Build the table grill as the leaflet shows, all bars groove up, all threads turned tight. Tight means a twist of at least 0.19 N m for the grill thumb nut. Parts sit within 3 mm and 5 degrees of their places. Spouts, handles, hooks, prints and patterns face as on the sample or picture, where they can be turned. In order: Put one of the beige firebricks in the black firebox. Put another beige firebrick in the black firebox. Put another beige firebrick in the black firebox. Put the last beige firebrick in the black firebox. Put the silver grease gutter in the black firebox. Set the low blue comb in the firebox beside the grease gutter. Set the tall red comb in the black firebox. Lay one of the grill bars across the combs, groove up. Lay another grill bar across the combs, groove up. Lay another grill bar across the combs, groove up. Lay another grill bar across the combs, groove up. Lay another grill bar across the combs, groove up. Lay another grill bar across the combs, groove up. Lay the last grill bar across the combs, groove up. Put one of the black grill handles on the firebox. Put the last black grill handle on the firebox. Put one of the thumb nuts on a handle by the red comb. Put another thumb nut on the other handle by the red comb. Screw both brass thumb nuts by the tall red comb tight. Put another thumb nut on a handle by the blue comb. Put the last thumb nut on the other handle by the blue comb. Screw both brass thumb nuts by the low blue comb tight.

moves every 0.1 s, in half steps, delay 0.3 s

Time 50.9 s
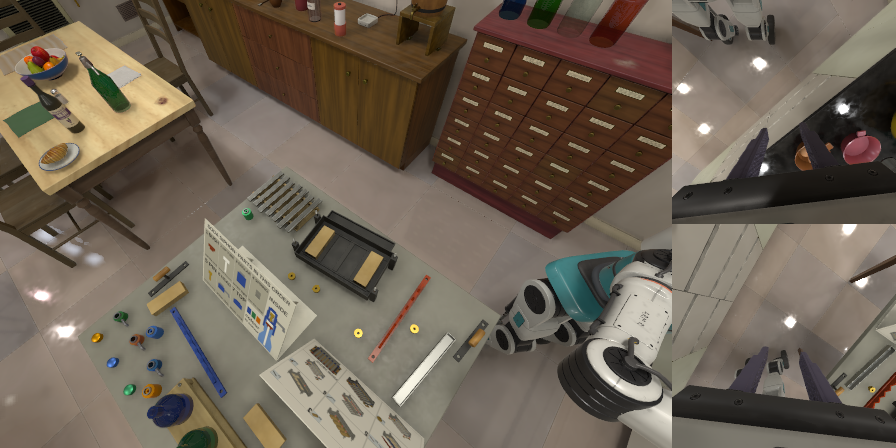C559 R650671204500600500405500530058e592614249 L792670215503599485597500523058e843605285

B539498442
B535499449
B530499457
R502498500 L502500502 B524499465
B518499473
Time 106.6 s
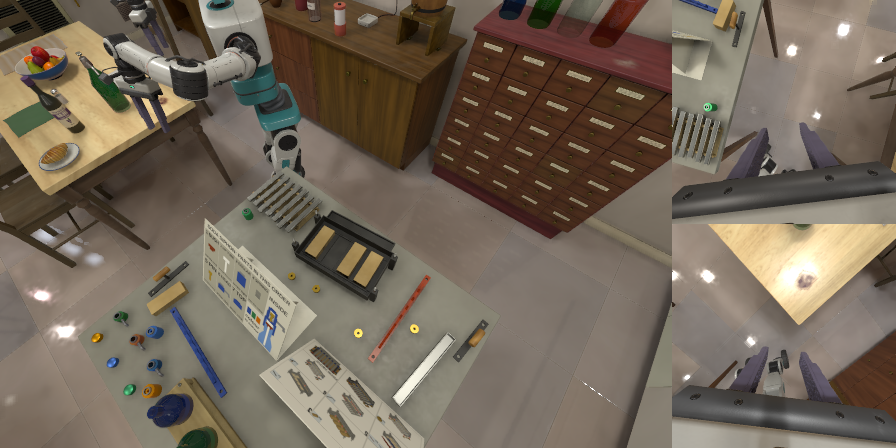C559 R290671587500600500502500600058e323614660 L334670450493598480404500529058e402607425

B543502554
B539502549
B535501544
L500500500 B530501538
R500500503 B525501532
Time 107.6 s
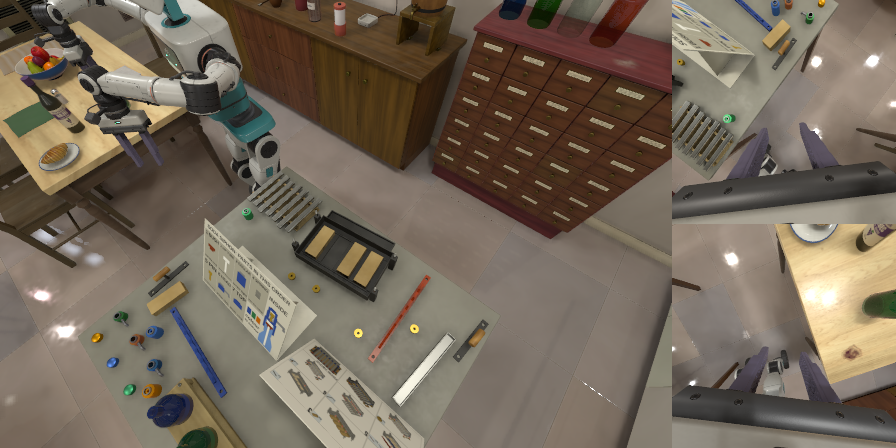C559 R252671523500600500467500594058e255614599 L341670410501598479400500493058e413607409

B513500496
B527500492
B540499489
L496504496 B549499486
B556499484
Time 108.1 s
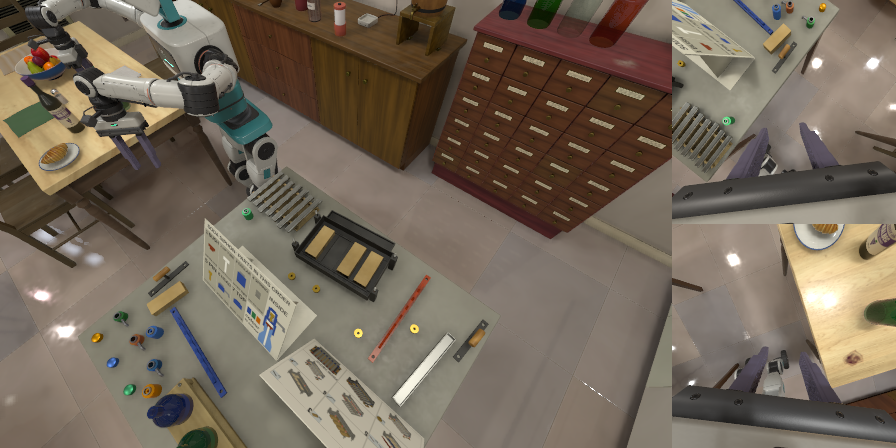C559 R248671519499600500466500594058e250614594 L338669406501598478400499493058e412607407

B561499483
B564499482
B563499482
B560499483
B554499485
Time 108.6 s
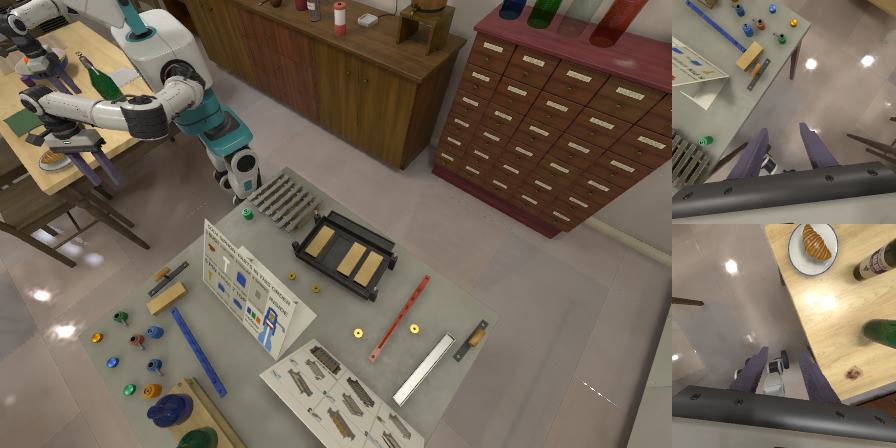C559 R225671507500600500472500596058e233614583 L308670389500598479400500498058e384607387

L502500501500502500500 B546500487
B535500489
R503498502 B524500493
B511500497
hold
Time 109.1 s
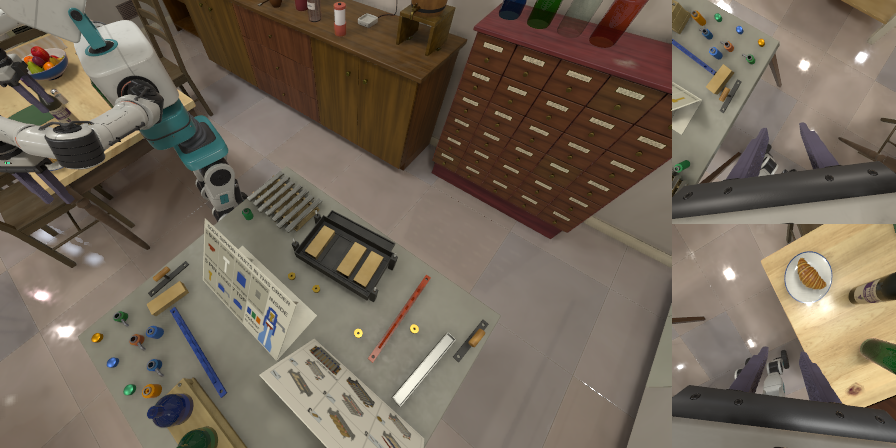C559 R201671496500600500477500597058e212614571 L277670374499598479400500505058e352607367

hold
B501500501
B504500504
B507500511
B510500519
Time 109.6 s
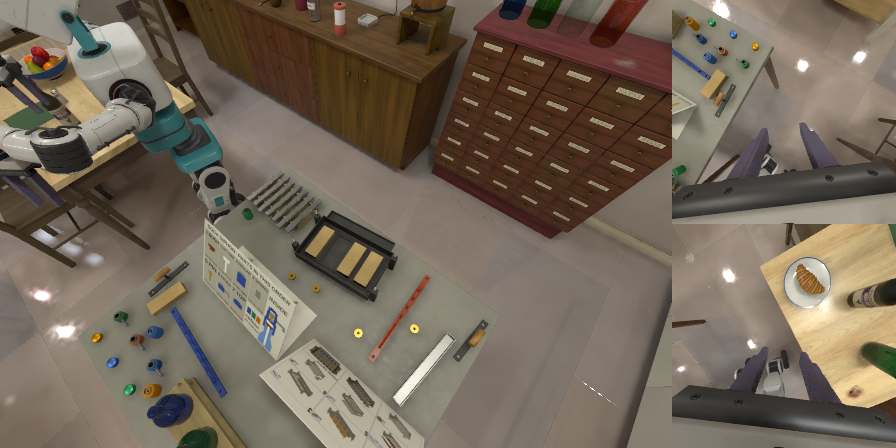C559 R198671495500600500478500598058e208614569 L273670372499598479400500506058e345607363

B514500527
R500500497 B517501534
L500502497 B520501540
B523501546
L503500500 B526501552
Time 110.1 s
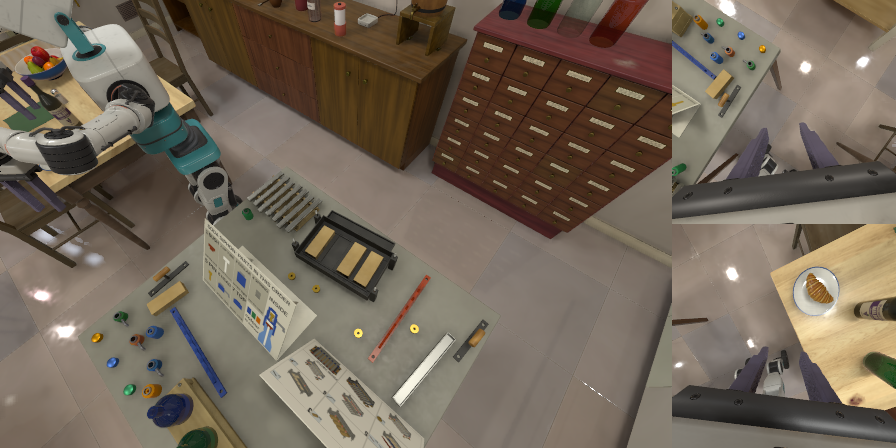C559 R194671484500600500472500596058e201614561 L277670366500598479400500499058e348607362

B529501558
B532502563
R500500497 B534502568
B536503572
B537503575
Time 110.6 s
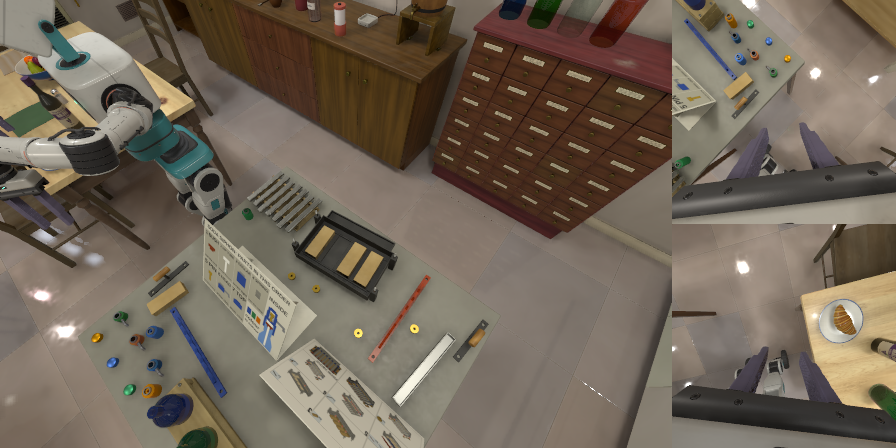C559 R187671451500600500454500589058e180614529 L291670351504598479402500480058e362607361

B539503578
B540503581
B541503582
B541503583
B541503583
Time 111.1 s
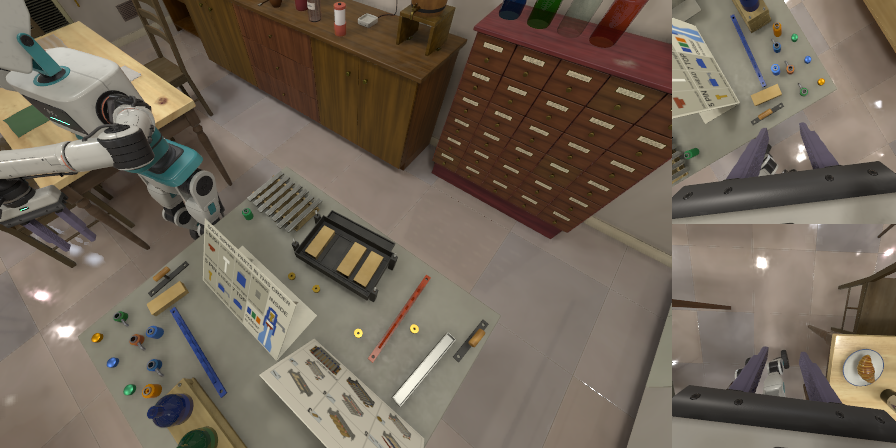C559 R189671401500600500431500572058e161614476 L317670335510598481412500453058e382607364

L502500501 B541503583
B541503582
B540503581
B539503578
L500500500 B537503575
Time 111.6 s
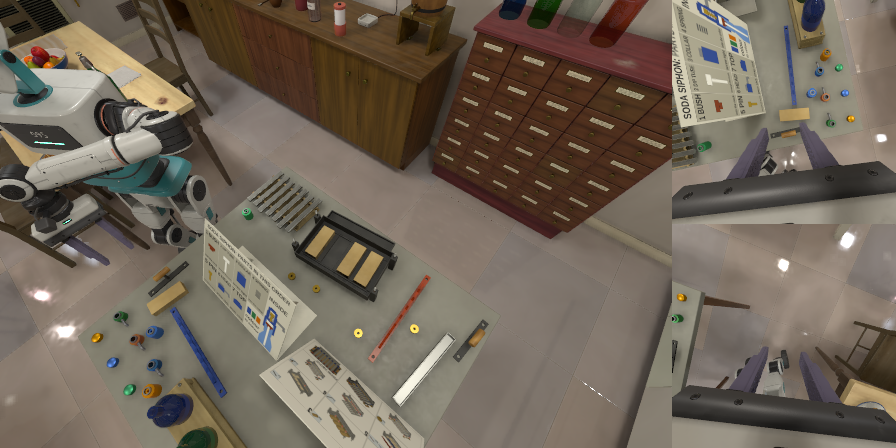C559 R207671350500600500412500547058e157614412 L350670327515598485431500428058e402607375

B535502572
B533502568
B532502563
B529502558
B526501552
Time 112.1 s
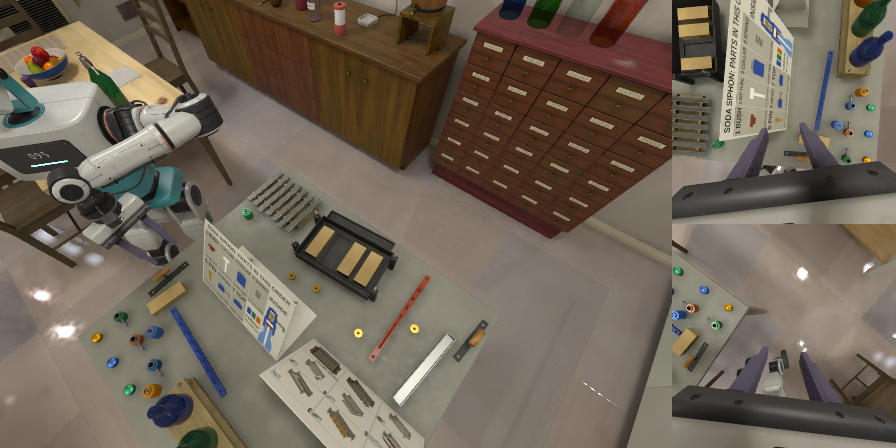C559 R237671310500600500402500520058e172614354 L380670329519598490454500411058e417607390

R499500502 B523501546
B520501540
L498500499 B516500533
B513500526
R497500501 B510500519
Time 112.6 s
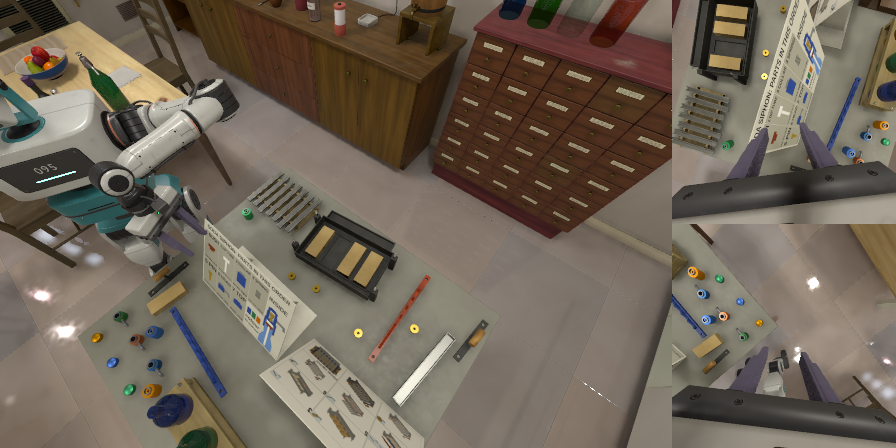C559 R265671288500600500400500500058e193614316 L401670335520598494473500404058e425607403

R497500501 B506500512
R497500501 L499500497
hold
hold
hold
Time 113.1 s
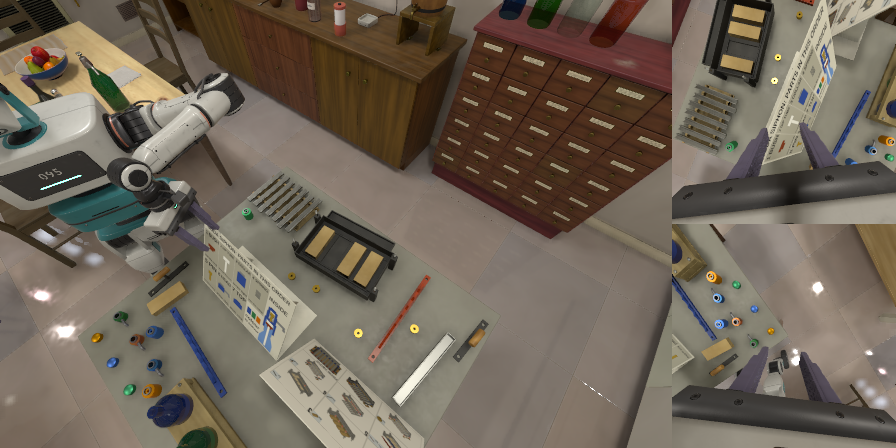C559 R276671281500600500400500492058e204614301 L408670338521598496480500402058e427607409

L502500501
hold
hold
hold
B500500501
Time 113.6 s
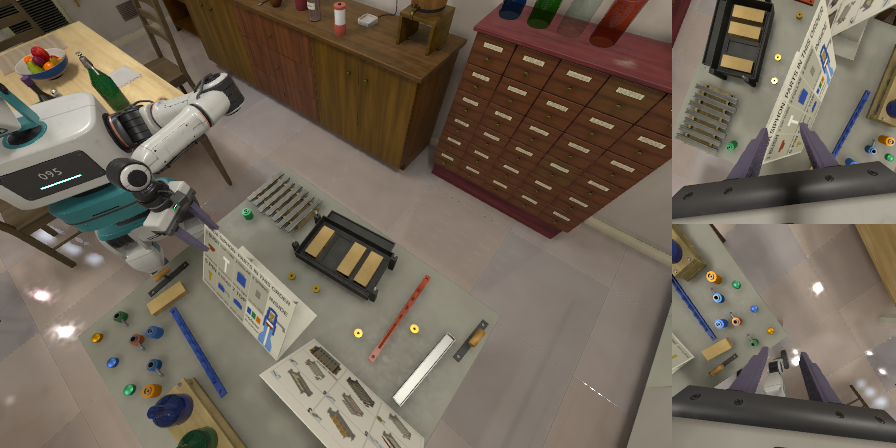C559 R276671281500600500400500492058e204614302 L408670338521598496480500402058e427607408

B502500511
B505500528
R503500499 B508500545
L504502502 B510501555
R503500499 B511501555
R502500501 B509500546
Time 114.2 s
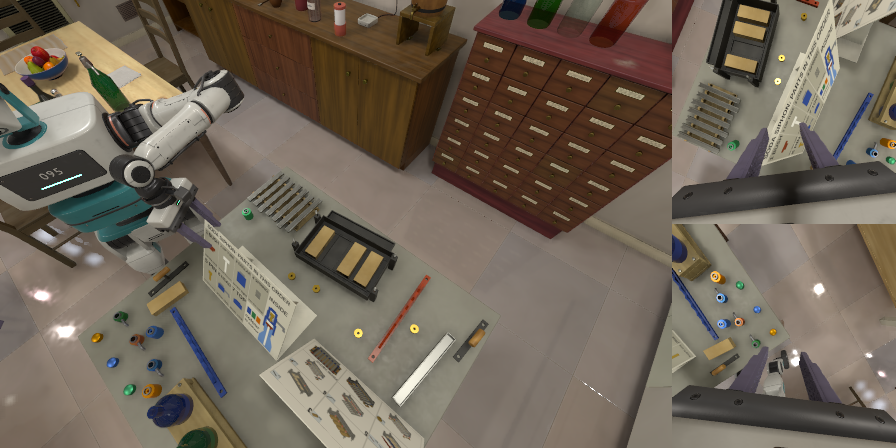C559 R280671280500600500401500488058e208614297 L410669342521598496484500401058e427607413

B505500530
hold
R494500501 L497498497
hold
hold
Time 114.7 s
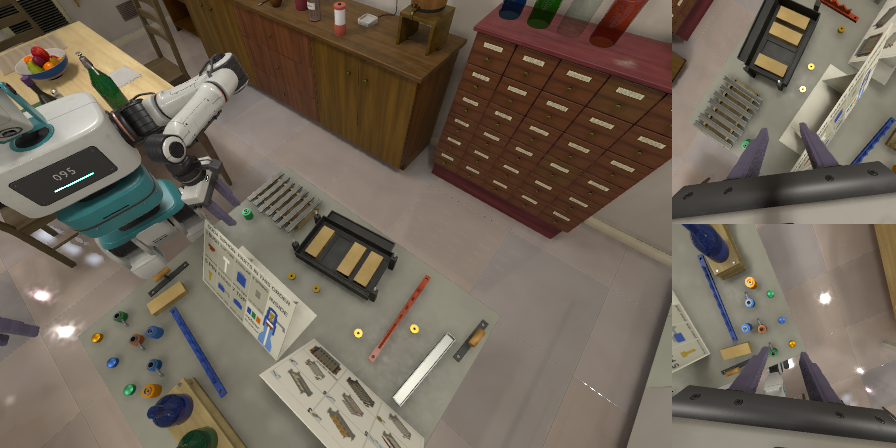C559 R305671275500600500404500471058e231614279 L422670359521598500502500400058e426607432

hold
R502498501
hold
hold
R516510500500498500486
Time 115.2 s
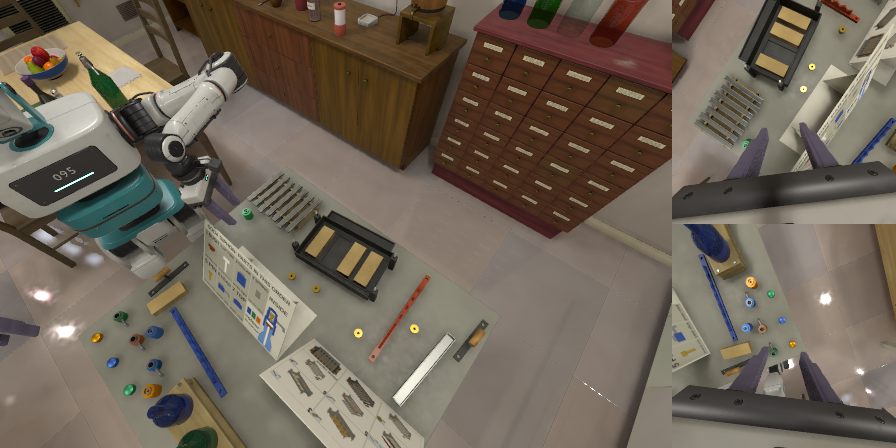C559 R305671275500600500404500471058e230614280 L422670359521598500502500400058e426607432

R536522500500494500500
R557534500500490500500
R574544498500488500500
R584550498500486500500
R588552499498484499500
